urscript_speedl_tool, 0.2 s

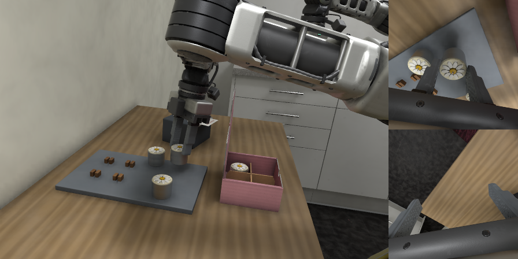R 327 131 900, 0 100 0, -75 0 -66, 110. L -11 295 681, -14 98 -10, 58 0 -81, 43. Base. Camera 374, 3 35 94, 100 -7 0

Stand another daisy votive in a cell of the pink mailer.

speedl(in_tool([0.000, 0.000, 0.000, 0.00, 0.00, 0.00]), a=5) # right
rq_move(0) # right
speedl(in_tool([0.065, -0.032, -0.184, 0.04, 0.00, 0.20]), a=5) # left
rq_move(161) # left
set_base([0.000, 0.000, 0.00])
